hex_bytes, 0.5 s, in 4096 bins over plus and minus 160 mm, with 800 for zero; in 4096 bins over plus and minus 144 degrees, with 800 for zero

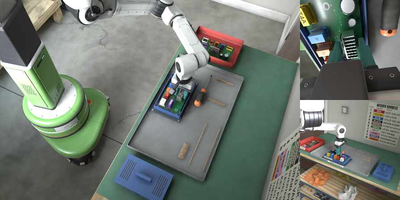R 141 1129 700, 0 100 1, 90 0 -45, 36. Base. Camera 1187, -1 86 51, 100 1 0

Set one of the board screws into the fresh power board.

6E689269D8008008009EE800800800
